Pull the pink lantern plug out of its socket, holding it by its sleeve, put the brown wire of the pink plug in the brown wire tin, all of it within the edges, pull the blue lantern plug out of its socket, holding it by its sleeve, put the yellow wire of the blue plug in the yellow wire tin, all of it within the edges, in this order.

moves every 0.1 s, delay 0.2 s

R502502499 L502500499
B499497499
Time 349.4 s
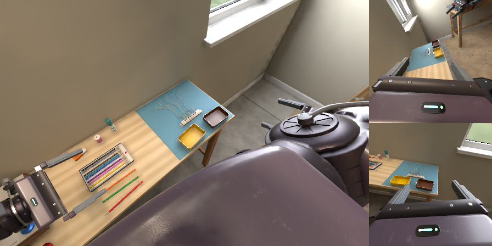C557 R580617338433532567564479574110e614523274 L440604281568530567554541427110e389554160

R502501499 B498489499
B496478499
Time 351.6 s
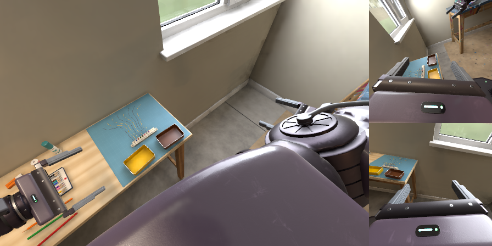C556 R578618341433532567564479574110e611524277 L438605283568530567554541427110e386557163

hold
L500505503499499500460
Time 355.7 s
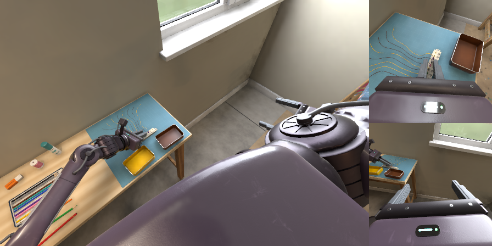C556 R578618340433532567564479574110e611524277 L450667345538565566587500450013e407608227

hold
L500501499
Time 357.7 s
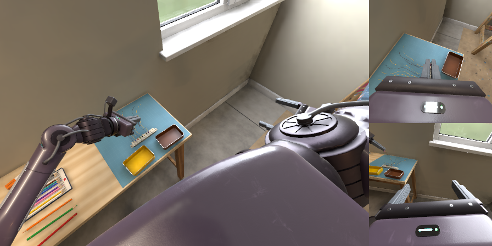C556 R578618340433532567564479574110e611524277 L451631345538565566587500450003e399599230

L501468499
L503469499e500490513
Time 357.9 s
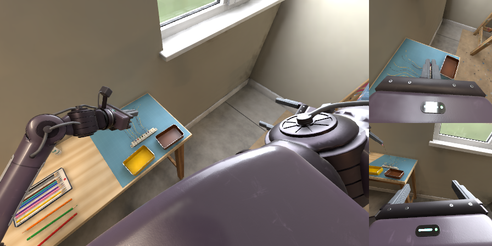C556 R578618340433532567564479574110e611524277 L451620345538566566587500450003e398596233

L507471499
L515474498
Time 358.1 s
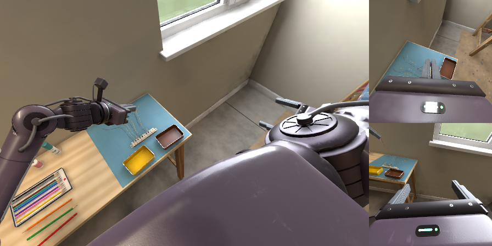C556 R578618340433532567564479574110e611524277 L451613345538565566587500450003e398594235

L522480498
L527489499
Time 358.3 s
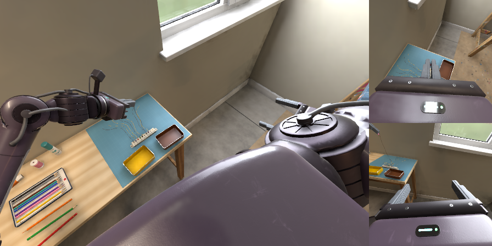C556 R578618340433532567564479574110e611524277 L454607345538565565587500450003e398592238

L530495499
L532500499
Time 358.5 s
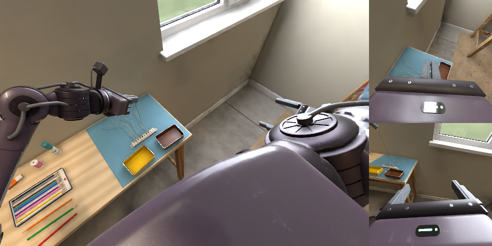C556 R578618340433532567564479574110e611524277 L458605345538566565587500450003e400591242

L531503499
L531503498
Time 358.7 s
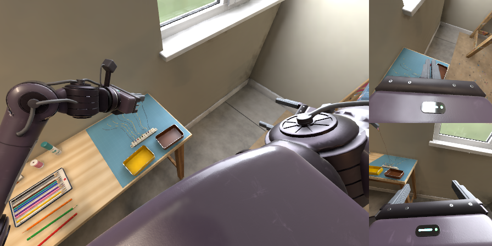C557 R578618340433532567564479574110e611524277 L467604345538566565587500450003e403591244

L530503498
L528503498
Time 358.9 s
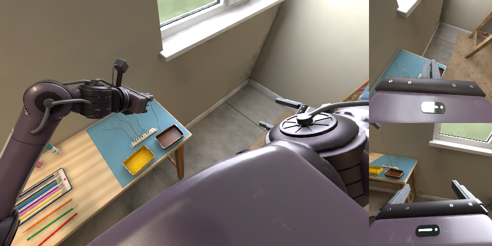C557 R578618340433532567564479574110e611524277 L472604345538566565587500450003e405592247

L522503498
L515502498
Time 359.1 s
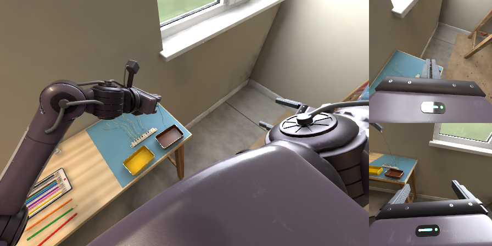C557 R578618340433532567564479574110e611524277 L481605345538566565587500450003e408592249

L509501498
hold
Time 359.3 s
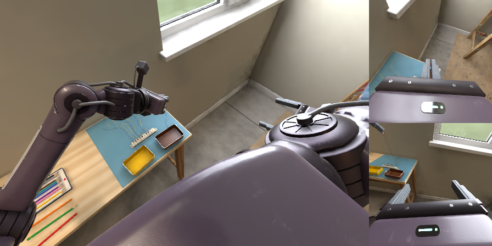C557 R578618340433532567564479574110e611524277 L484606345538566565587500450003e410592251

L500500499
Le503502502
